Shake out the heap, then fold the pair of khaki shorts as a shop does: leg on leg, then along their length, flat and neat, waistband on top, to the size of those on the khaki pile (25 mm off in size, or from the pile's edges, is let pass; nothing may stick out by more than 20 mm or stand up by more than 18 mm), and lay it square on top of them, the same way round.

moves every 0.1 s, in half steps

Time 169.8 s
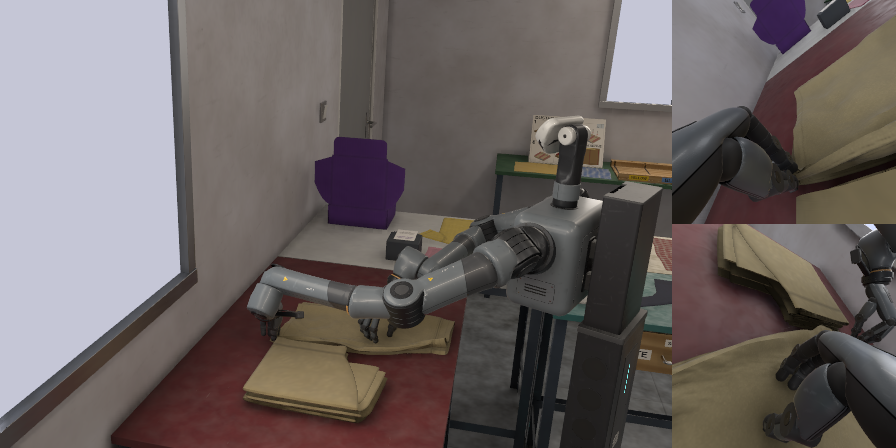C518 R540721674499600500418499443040t517519624i526575624m506575625r485575621e625668751 L465718668500597523501523403000t516463625i524448625m506448625r487451621e544662603

L499500501487502501500t500508498i501491499m500486500r498480502
L499498501489502500500t500511499i501486500m500487500r499486500
Rt500500499i500500501 L500500500489502500500t500510500i501487499m500493499
Rt500500499 L499502501489502500500i501494500
Rt500499500 L499500501489502500500t500501500
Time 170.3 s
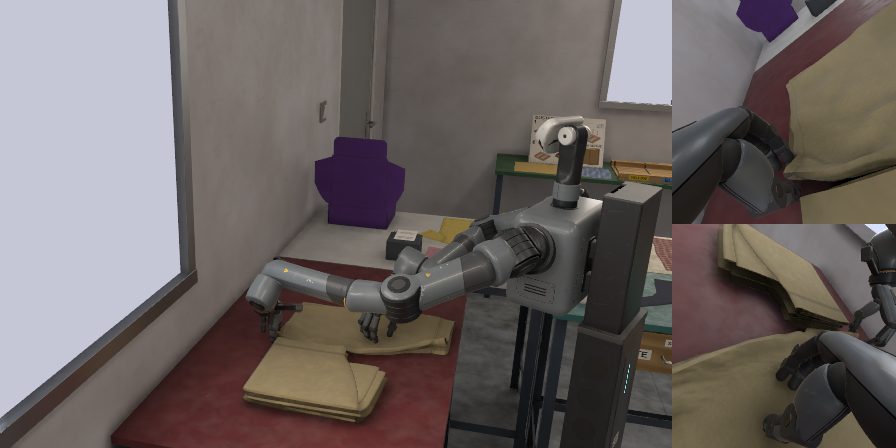C518 R540721674499600500418499443040t517518623i526575625m506575625r485575621e625668751 L465718668500599512499512401023t517473623i525433625m506433624r486434621e542660605

Rt500500501 L500498500489502500500
Ri500501500 L499486496484506501500
Rm500501500 L500476492480508500500
L499470490479508501500
L504470493479508501500t500504500i500496500m500496500r500495500e491472503
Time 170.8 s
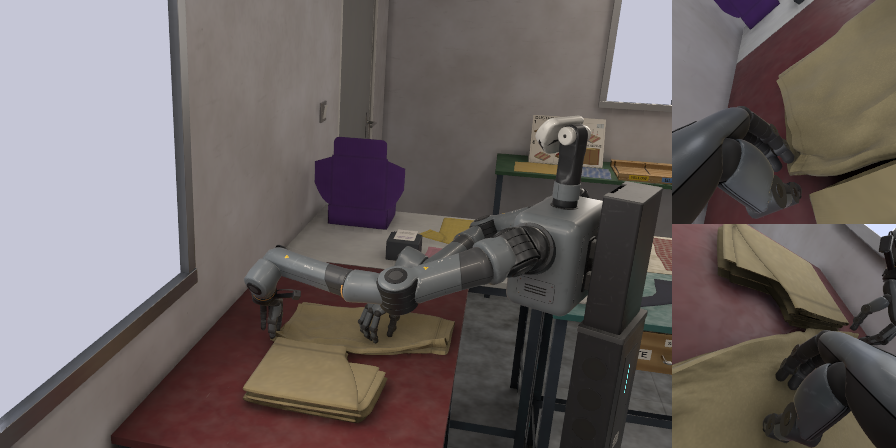C518 R540721674499600500418499443040t517518624i526575625m506575624r485575621e625668751 L465714666500600496493496400023t517473623i525434625m506433624r486434621e540656608

L524468508482508501500t500509500i501490500m500491500r499490500
L544464519484508501500t500514500i501486500m500486500r499489500
L555464522484508501500t500515500i501485500m500485500r499488500
L556464524484506501500r499490500
L555464525486506500500
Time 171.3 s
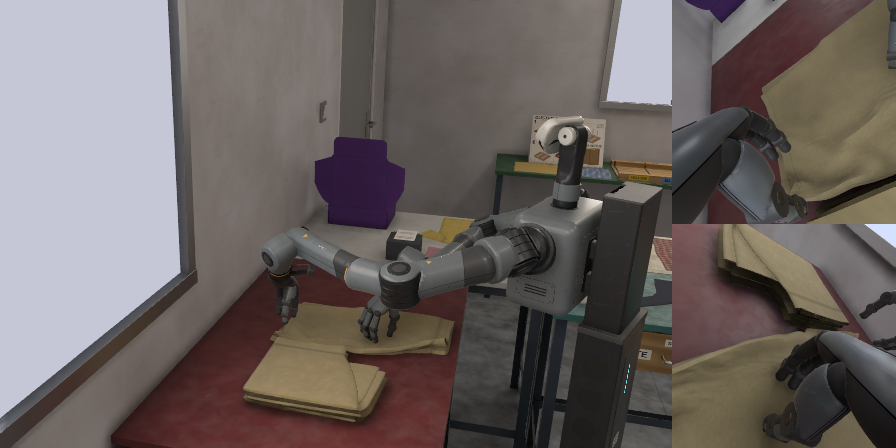C518 R540721674500600500418499443040t517519624i526575625m506575624r485575621e625668751 L476704669497598480487480403057t517490623i527416625m506416624r484418621e541650601

L548468523487506501500
L527482513492502500500
hold
L500500500
R500504500m500500501
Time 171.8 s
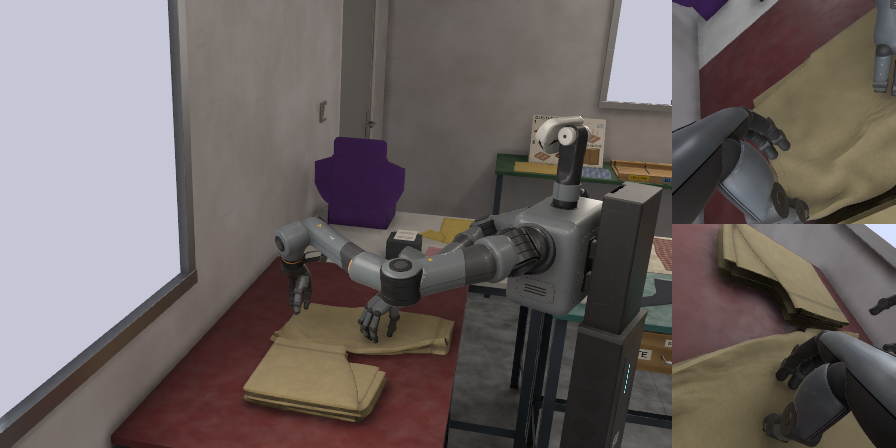C518 R540721674500600500418499443041t517518624i526575625m506576624r485575621e625668751 L482699672496597474485474405060t517491623i527415625m506415624r484415621e541648600

hold
R501502501t500504500i500496500m500497500r500496500 L501500499501498501500t500503500i500498500m500498500r500497500
R504492501t500509500i499491500m500491500r501491500 L511500495504488501500t500508500i501492500m500492500r499491500
R508480503t500512500i499488500m500487500r501488500 L523498489507476499500t500513500i501488500m500487500r499487500
R508472503t500512500i499489500m500488500r501489500 L527494488507472499500t500512500i501490500m500488500r499488500
